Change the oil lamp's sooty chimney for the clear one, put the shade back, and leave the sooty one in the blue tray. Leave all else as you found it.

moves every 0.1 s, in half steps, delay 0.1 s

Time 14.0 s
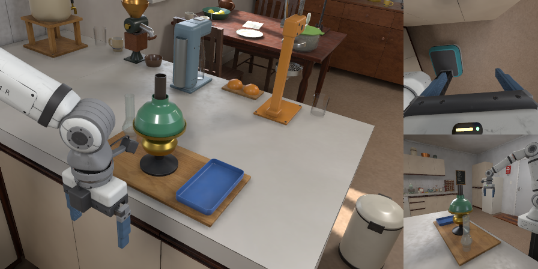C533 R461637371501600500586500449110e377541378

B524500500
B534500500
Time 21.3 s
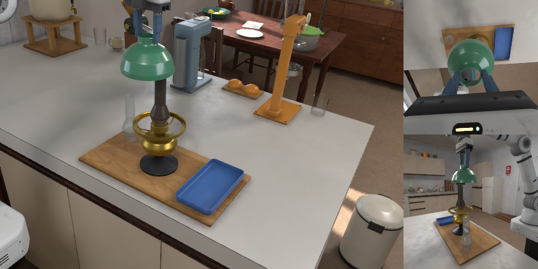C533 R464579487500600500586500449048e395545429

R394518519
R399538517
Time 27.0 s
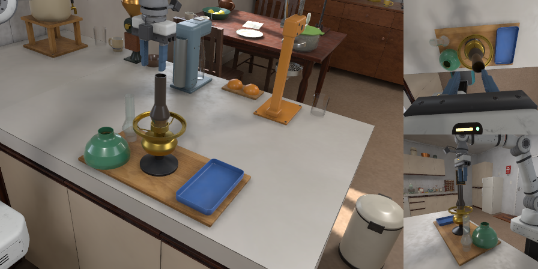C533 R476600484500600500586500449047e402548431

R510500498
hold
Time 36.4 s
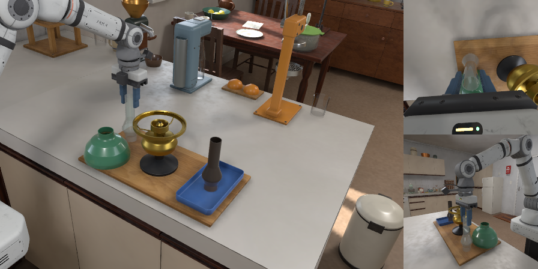C533 R450648519500600500586500449035e399555450

R500500500
R500500500500500500492
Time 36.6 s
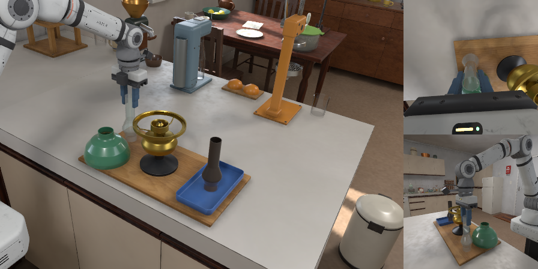C533 R450648519500600500586500449033e399555450

hold
R500500500500500500492
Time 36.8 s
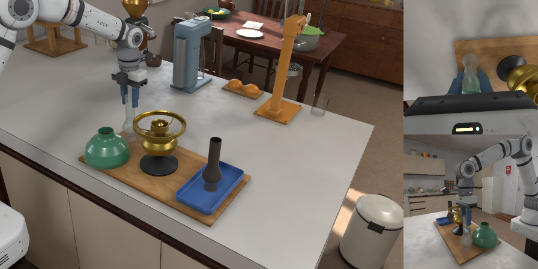C533 R450648519500600500586500449032e399555450

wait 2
R500480500
R500456500
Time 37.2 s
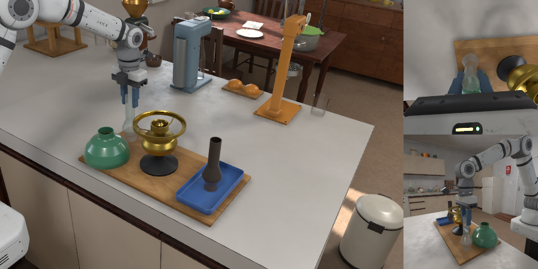C533 R450647519500600500586500449032e399555450

R500426500
R499406497
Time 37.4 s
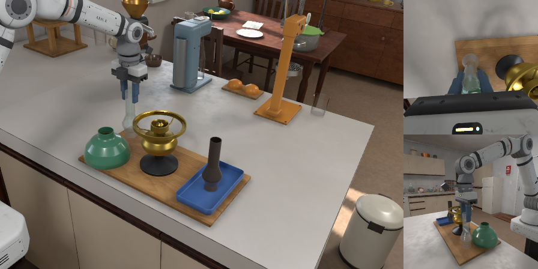C533 R450640519500600500586500449032e398553448

R501394498
R503392497
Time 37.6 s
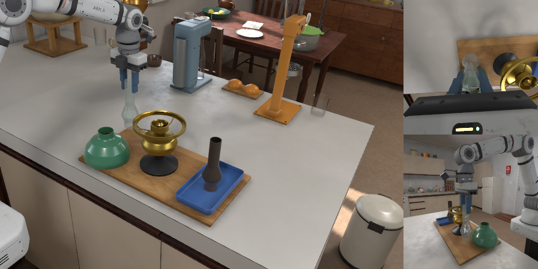C533 R450629519500600500586500449032e396551446

R510394489
R519398478
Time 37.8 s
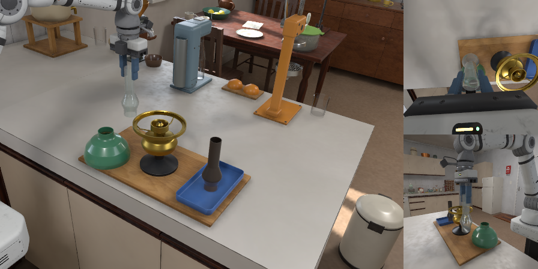C533 R451617518500600500586500449032e396550445

R535410459
R548428440
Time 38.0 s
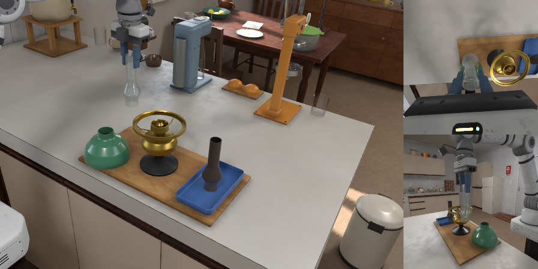C533 R454608514500600500586500449032e396550442

R558452428
R564472419
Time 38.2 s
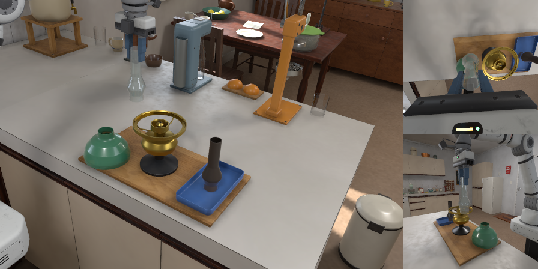C533 R462601505500600500586500449032e397549439

R567488417
R568498415
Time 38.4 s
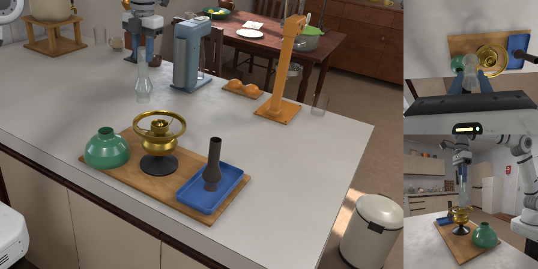C533 R469601496500600500586500449032e399548436

R560504424
R549510437
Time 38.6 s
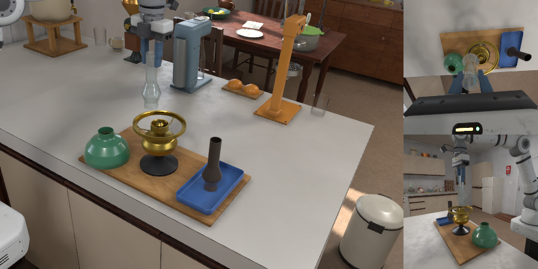C533 R474601490500600500586500449032e401548433

R532522460
R516530479
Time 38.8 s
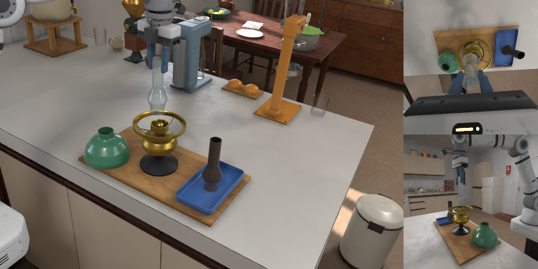C533 R478604484500600500586500449032e403548431

R505522494
hold
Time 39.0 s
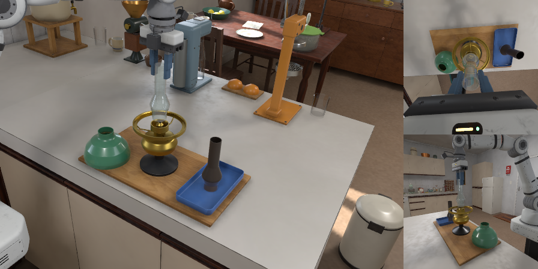C533 R479606484500600500586500449032e403548431

hold
hold
R500510500
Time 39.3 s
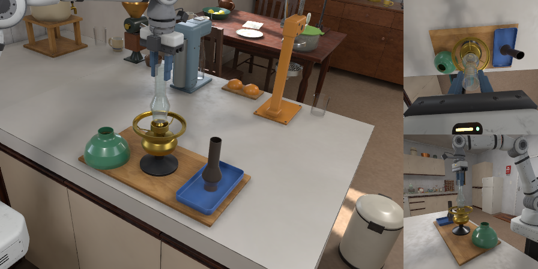C533 R479606484500600500586500449032e403548431

R500522500
R500528500
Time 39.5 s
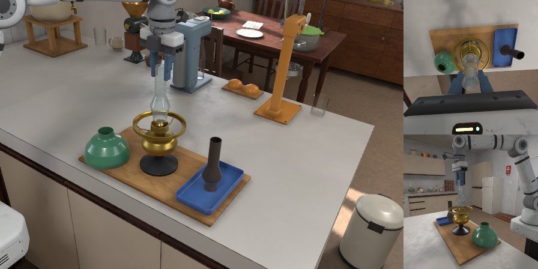C533 R479607484500600500586500449032e403548431

R500526500
R500522500
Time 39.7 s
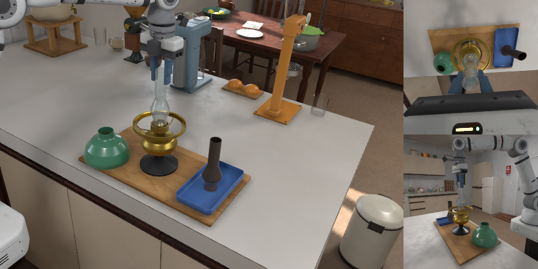C533 R479611484500600500586500449032e403548431

R500516500
hold
